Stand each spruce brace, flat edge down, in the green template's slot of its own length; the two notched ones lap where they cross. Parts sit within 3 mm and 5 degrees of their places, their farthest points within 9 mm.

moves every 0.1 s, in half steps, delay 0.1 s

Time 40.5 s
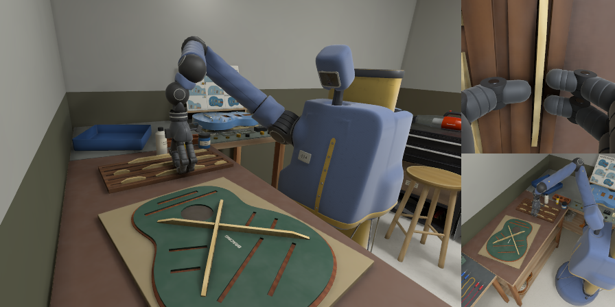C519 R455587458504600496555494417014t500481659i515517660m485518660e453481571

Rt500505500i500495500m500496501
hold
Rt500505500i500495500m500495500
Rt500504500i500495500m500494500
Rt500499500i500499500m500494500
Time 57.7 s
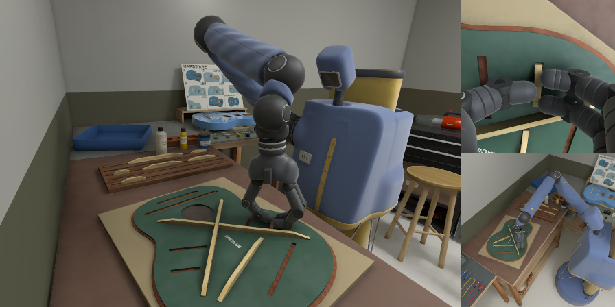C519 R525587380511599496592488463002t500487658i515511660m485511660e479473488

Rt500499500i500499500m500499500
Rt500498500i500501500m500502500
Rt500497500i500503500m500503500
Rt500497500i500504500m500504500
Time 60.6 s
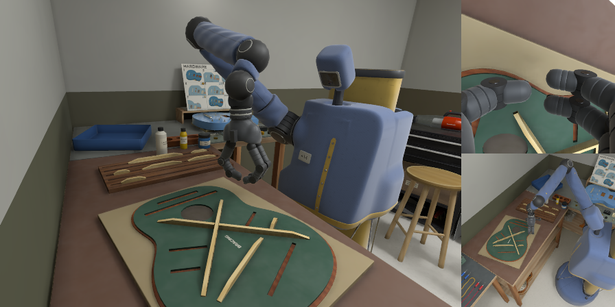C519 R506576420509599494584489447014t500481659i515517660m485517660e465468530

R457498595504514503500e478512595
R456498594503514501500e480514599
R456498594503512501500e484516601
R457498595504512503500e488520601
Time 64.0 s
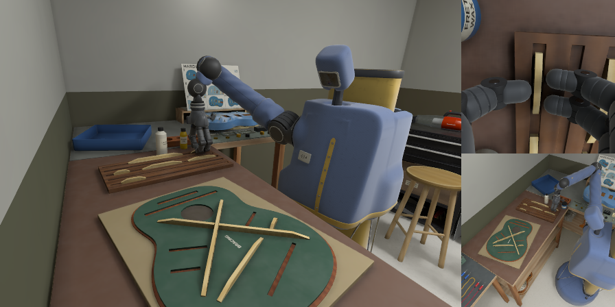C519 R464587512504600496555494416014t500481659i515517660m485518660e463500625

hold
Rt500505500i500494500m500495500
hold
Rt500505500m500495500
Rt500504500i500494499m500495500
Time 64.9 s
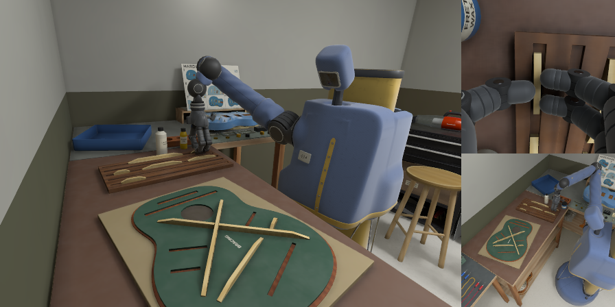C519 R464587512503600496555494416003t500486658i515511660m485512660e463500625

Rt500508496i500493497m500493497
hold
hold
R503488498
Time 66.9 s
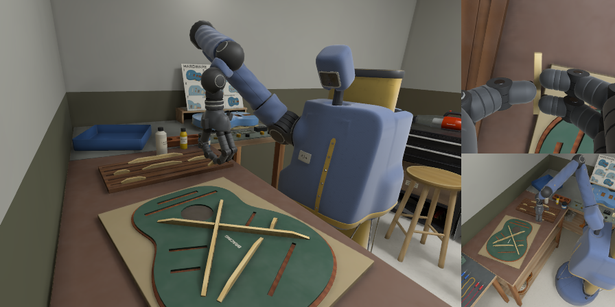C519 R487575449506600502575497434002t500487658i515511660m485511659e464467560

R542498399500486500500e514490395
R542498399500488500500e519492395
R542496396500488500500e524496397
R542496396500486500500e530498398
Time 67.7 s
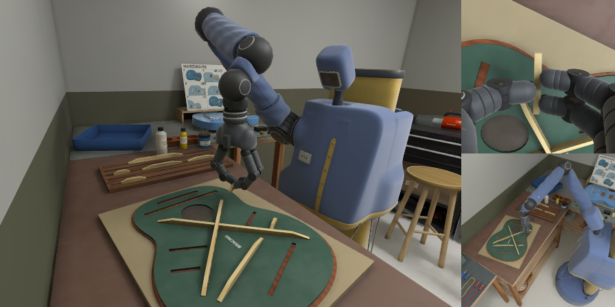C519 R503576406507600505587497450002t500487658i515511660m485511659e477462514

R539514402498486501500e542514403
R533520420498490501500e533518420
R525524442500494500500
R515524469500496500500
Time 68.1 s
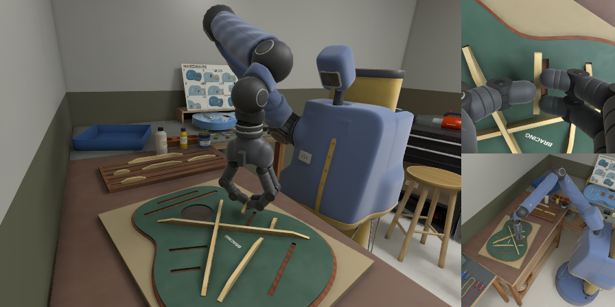C519 R510579387506600506591497458002t500487658i515511660m485511659e486464493

R507520487
hold
R503502501497500499500
hold
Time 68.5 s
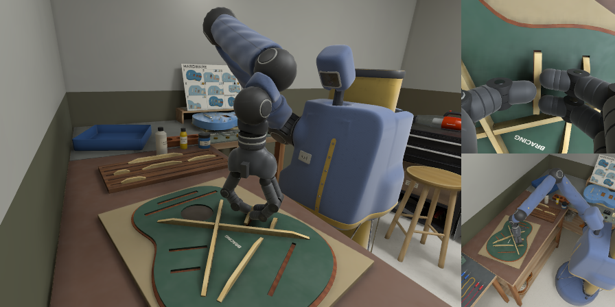C519 R511583384506600506591497459002t500487658i515511660m485511659e487467488

hold
R503504501499500503500
R501508502
R503510501
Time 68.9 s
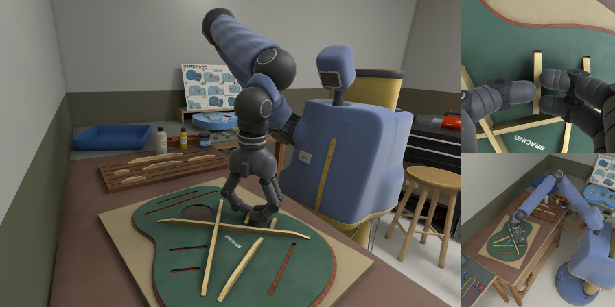C519 R511584384506600505591497459002t500487658i515511660m485511659e486467488

R502506499
R502504499497500502500
R502504499493500504500
R502502499492500502500
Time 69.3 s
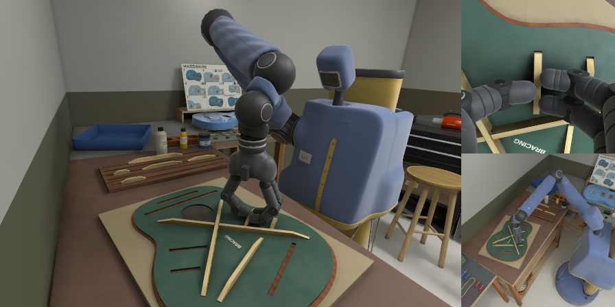C519 R511586384505600504591497459002t500487658i515511660m485511659e485468488

R502502499492500502500
R502502499
R504502500497500502500
R504500500
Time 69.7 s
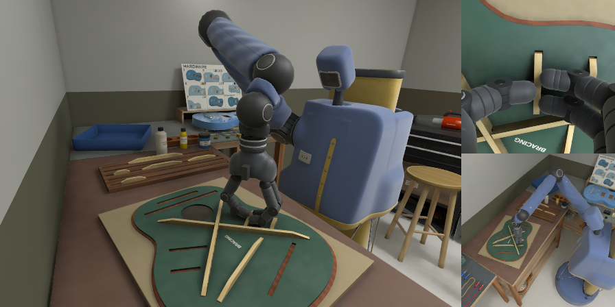C519 R511586384503600499591497459002t500487658i515511660m485511659e482468491

hold
hold
Rt500504498i500497499m500497499
Rt500500499i500499500m500499500
Rt500498500i500501500m500501500
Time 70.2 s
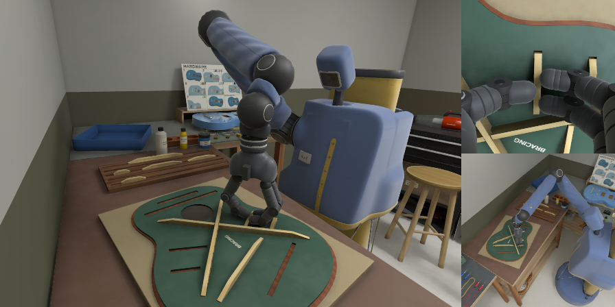C519 R511587384503600499591497459002t500486658i515511660m485512660e482468491

Rt500497500i500503500m500503500
Rt500497500i500504500m500504500
Rt500494500i500508499m500506499
Rt500496500i500506500m500505500
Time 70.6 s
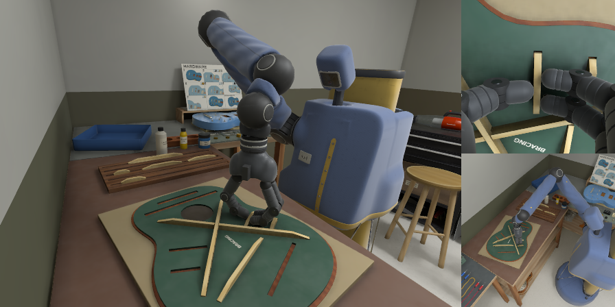C519 R511587384503600499591497459008t500483658i515513660m485514660e482468491

hold
hold
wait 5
R502496499
hold
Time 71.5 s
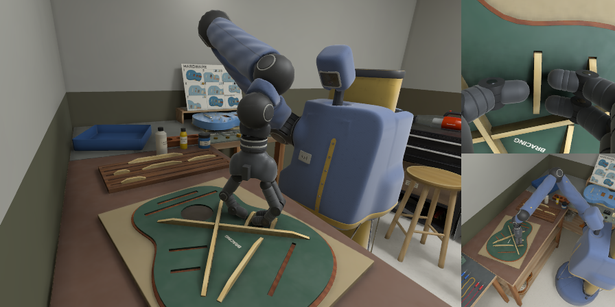C519 R511587384503600499591497459017t500479658i515519660m485519660e482468491

R503492501
R503484501
R499472510
R493462525500504500500e502480529
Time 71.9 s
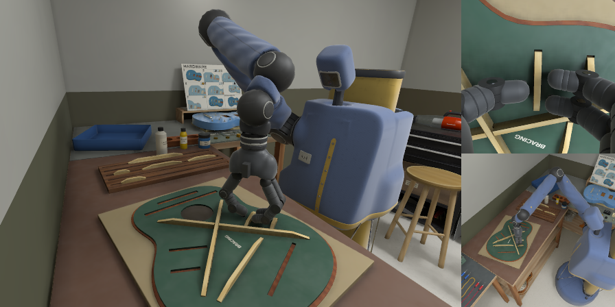C519 R511584384503600499591497459017t500479658i515519660m485519660e483468492

R482460549500508500500e491478553
R472464576500512500500e472482576
R463474594500514500500e459490590
R462484600500516500500e456496594
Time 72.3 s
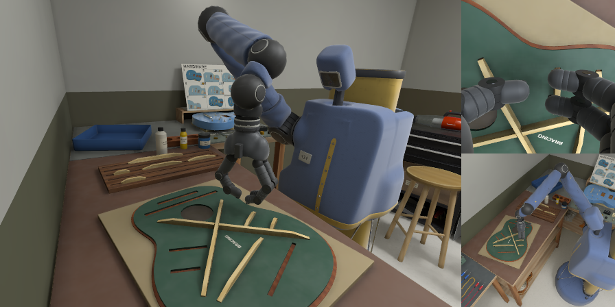C519 R506577396503600498588497453017t500479658i515519660m485519660e480463503

R461494602502516499500e457502595
R461496602502516499500e460504596
R462498600502516499500e463506597
R462498600503516501500e467510597
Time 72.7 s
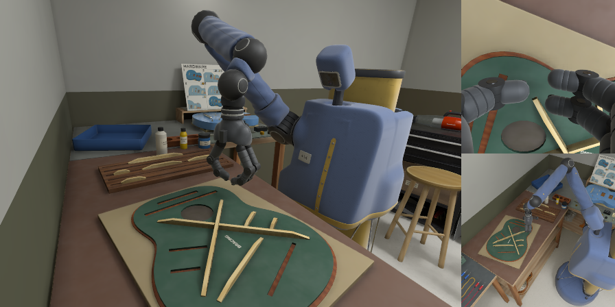C519 R498576418503600497582496443017t500479658i515519660m485519660e472463525

R461498602503516501500e471512599
R461498602502514499500e473514603
R462498600502514499500e477516602
R460498600503516501500e480520603
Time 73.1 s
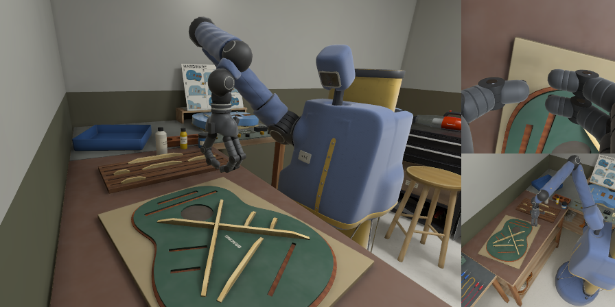C519 R490576439503600497576496435017t500479658i515519660m485519660e466465547

R462498600503516501500e486522605
R460498600502516499500e487524608
R461498602502516499500e491528606
R461498602503516501500e494534607
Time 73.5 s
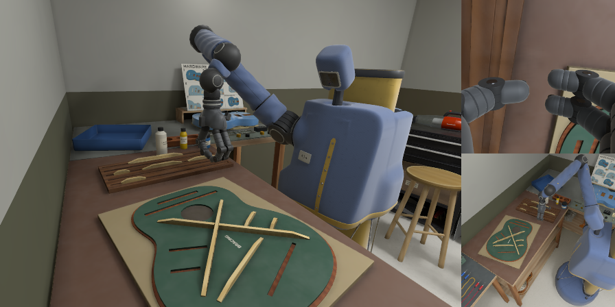C519 R480576464504600496566495425017t500479658i515519660m485519660e462471576

R462502600503516501500e496538603
R461508598503516501500e498542602
R465512589503514501500e496544592
R472516573503510501500e496542574
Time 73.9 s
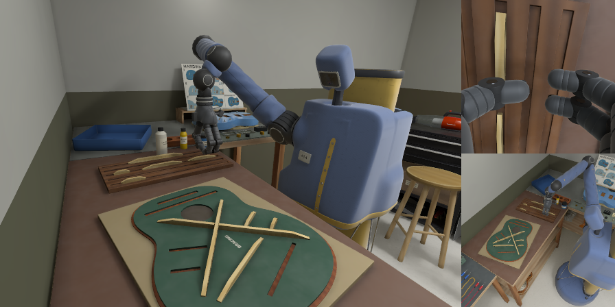C519 R473577482503600496558495419017t500479658i515519660m485519660e462478593

R482518549503508501500e495532549
R493518525
R499512507
R500504500501500502500
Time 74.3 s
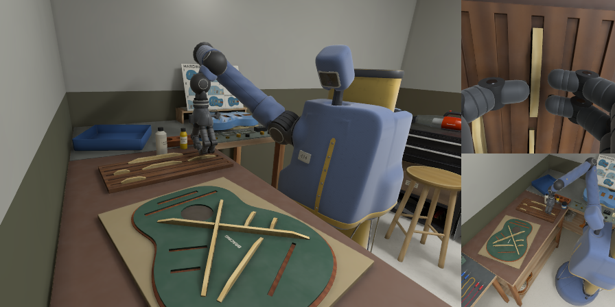C519 R470582491504600497555495416017t500479658i515519660m485519660e462485604

hold
R503498501
hold
hold
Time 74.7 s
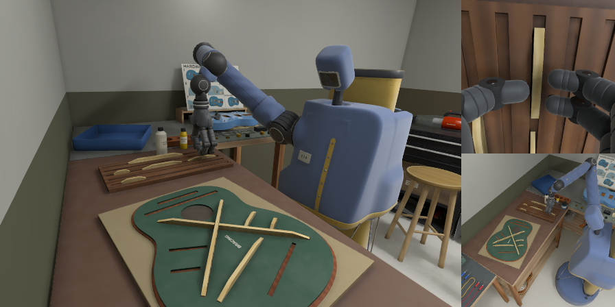C519 R469582491503600497555496416017t500479658i515519660m485519660e461485604

R502508499
R502518499
R503520501
R503514501
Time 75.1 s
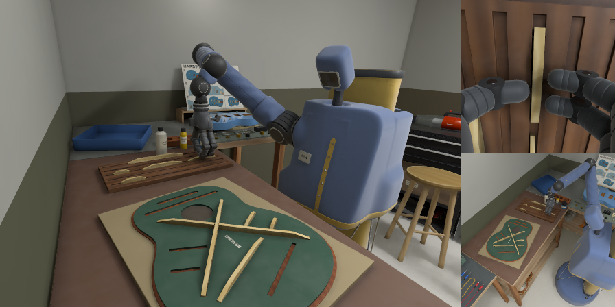C519 R469585491503600497555496416017t500479658i515519660m485519660e460486603

R502508499
R503506498
hold
hold
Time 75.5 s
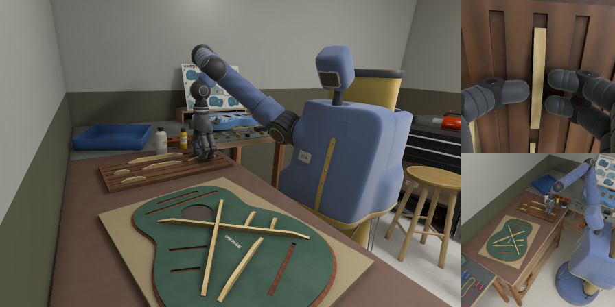C519 R469587491503600497555496416017t500479658i515519660m485519660e459487603

hold
Rt500506500i500495500m500495500
hold
Rt500506500i500495500m500495500
Rt500501500i500495500m500495500
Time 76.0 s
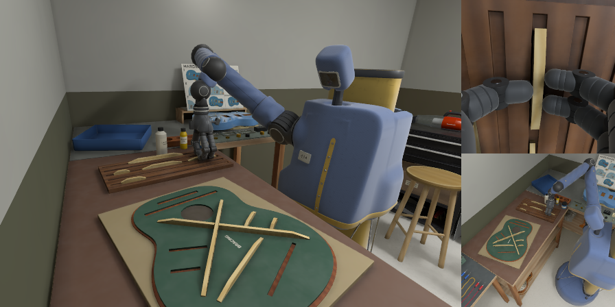C519 R469587491503600497555496416009t500484659i515515660m485515660e459487603

Rt500500499i500499499m500499499
Rt500503497i500497498m500497498
Rt500508495i500495496m500495497
Rt500508495i500494496m500494497
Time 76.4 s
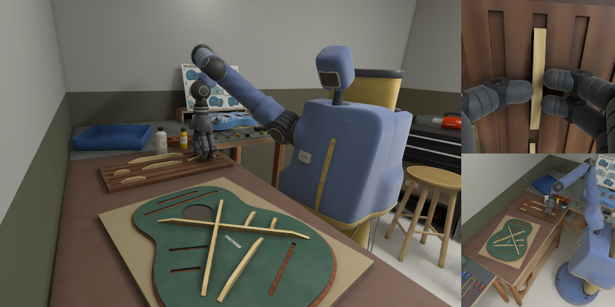C519 R469587491503600497555496416007t500484658i515514660m485514660e459487603

R503498501t500508496i500493497m500493497
hold
hold
Rt500508496
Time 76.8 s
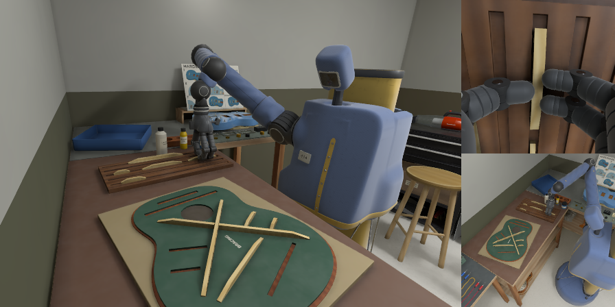C519 R469587491503600497555496416006t500485658i515513660m485513659e459487603

hold
R502492499
R502486499
R503472494e509486500
R502460483e513476490
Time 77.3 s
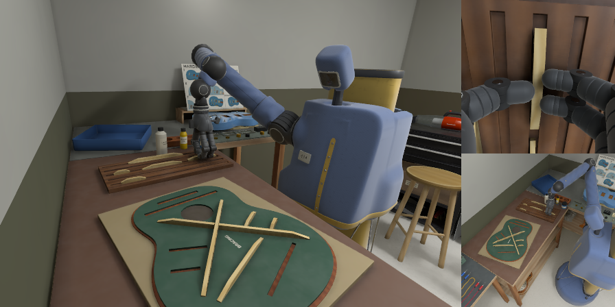C519 R469586491503600497555496416006t500485658i515513660m485513659e459487603

R500454459501498502500
R497460430502496499500
R495468406502496499500
R494478400502496499500e496466403
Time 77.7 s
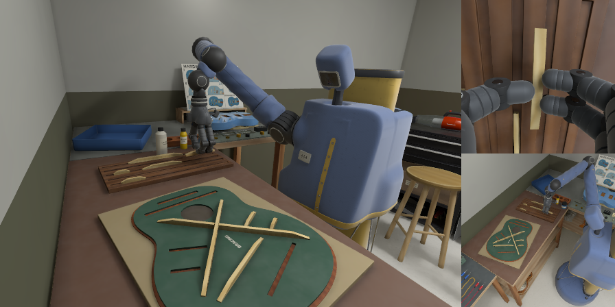C519 R468577480503600498556496417006t500485658i515513660m485513659e461480595

R496486399e498470402
R497492401500496500500e496478403
R496496399500496500500e496484403
R496498399499496498500e496490403
